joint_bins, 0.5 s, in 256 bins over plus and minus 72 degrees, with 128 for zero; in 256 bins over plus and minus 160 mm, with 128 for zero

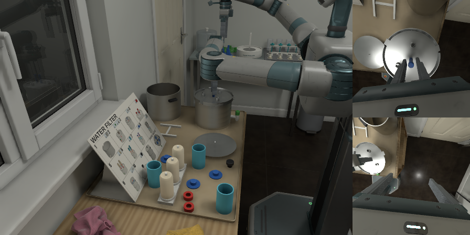R joints 130 65 -108 98 -71 106 -147, 525 -471 404, 0 0 -100, 0 -100 0, 128. L joints 91 -6 -89 83 -90 91 -75, 535 -180 190, 0 0 -100, 28 -96 0, 32. Torso joints 703. Base. Camera 362 1202 790, 24 -84 -48, -97 -25 -3

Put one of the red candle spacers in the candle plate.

128 128 128 128 128 128 128 255 131 128 130 128 131 130 128 64 128 128 128 128
